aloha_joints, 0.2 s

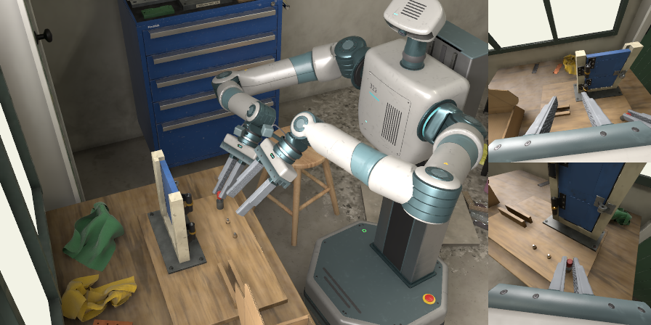R joints 66 36 -66 128 -140 90 62, 637 -96 79, 66 21 -72, 30 -95 0, 15. L joints 113 35 -99 118 -118 75 82, 685 107 243, 72 -10 -69, -14 -99 0, 61. Torso joints 634. Base. Camera 1151 1019 1274, -35 -66 -66, -88 48 -1
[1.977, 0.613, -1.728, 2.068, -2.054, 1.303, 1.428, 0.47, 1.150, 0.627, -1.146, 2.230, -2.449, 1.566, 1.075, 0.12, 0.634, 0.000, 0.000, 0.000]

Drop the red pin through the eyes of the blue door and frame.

[1.977, 0.614, -1.728, 2.068, -2.054, 1.303, 1.428, 0.47, 1.191, 0.612, -1.120, 2.229, -2.415, 1.615, 1.094, 0.00, 0.634, 0.000, 0.000, 0.000]
